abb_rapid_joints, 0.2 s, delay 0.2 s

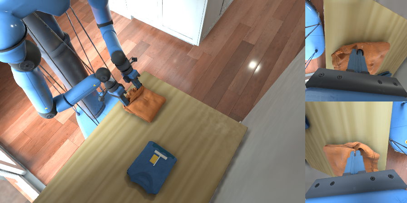R joints -59 -19 126 -25 -93 -32, 304 -27 49, 47 -4 -88, -88 6 -47, 3. L joints -40 -30 133 -17 -80 -54, 314 101 50, 47 -3 -88, 88 -6 47, 3. Torso joints 660. Base. Camera 757 -416 1135, -26 38 -89, 87 49 -5
T_ROB_R: MoveAbsJ [-58.7,-19.2,126.1,-24.8,-93.2,-31.8], vmax, fine, tool0;
T_ROB_R: g_MoveTo 2.7;
T_ROB_L: MoveAbsJ [-40.3,-30.0,132.9,-16.7,-80.1,-54.2], vmax, fine, tool0;
T_ROB_L: g_MoveTo 2.5;
Set_torso [660.3];
Set_base [0.0,0.0,0.0];

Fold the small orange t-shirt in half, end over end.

T_ROB_R: MoveAbsJ [-58.1,-19.2,125.9,-23.0,-93.5,-32.1], vmax, fine, tool0;
T_ROB_R: g_MoveTo 1.4;
T_ROB_L: MoveAbsJ [-40.0,-29.8,132.6,-15.5,-81.1,-54.5], vmax, fine, tool0;
T_ROB_L: g_MoveTo 0.2;
Set_base [0.1,0.0,0.0];
